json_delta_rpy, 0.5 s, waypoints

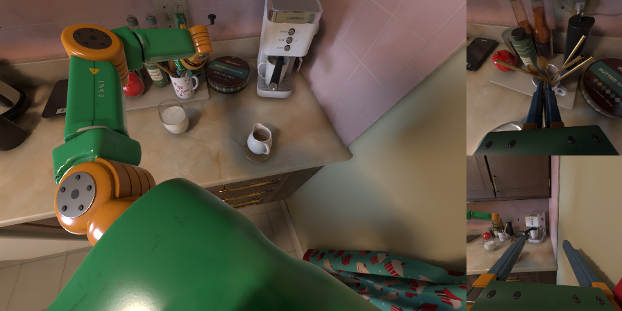R 326 -274 326, 72 69 -7, 68 -72 -13, 80. L 448 476 139, 22 69 -69, 93 -36 -7, 5. Camera 107 35 511, 39 26 -88, 56 -83 0

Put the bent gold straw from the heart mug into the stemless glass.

{"right": {"position": {"x": 0.3, "y": 1.3, "z": 0.2}, "rotation": {"roll": 0.0, "pitch": -0.1, "yaw": 0.0}}, "left": {"position": {"x": -4.8, "y": -17.0, "z": 25.0}, "rotation": {"roll": 0.1, "pitch": 0.1, "yaw": 0.1}, "grip": 0.00}}
